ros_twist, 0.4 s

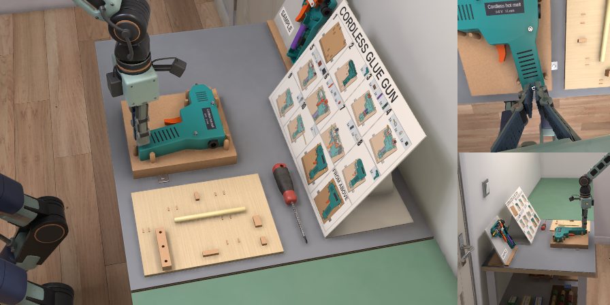R 408 -70 904, 0 0 -100, 18 -98 0, 7. Base. Camera 338 -1027 1880, 17 66 -73, 97 -23 3

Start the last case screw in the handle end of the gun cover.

twist: {linear: {x: 0.000, y: 0.000, z: 0.000}, angular: {x: 0.00, y: 0.00, z: -0.05}}
gripper: {position: 0.005}
cmd_vel: {linear: {x: 0.000, y: 0.000}, angular: {z: 0.000}}
